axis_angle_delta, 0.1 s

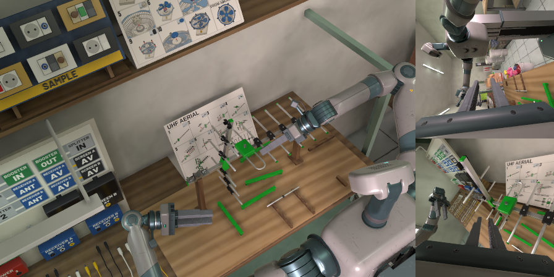R 528 22 392, 31 72 -62, 40 -69 -60, 20. L 422 338 363, -43 -89 -14, 0 15 -99, 34. Base. Camera -243 660 1666, 57 -30 -77, -53 -85 -6

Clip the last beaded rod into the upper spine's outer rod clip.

right position: -3.1 -4.1 -3.5; rotation: 0.34 -0.15 0.93 11.3
left position: 0.0 0.0 0.0; rotation: 0.89 -0.02 -0.47 0.1
base: 0.0 0.0 0.0
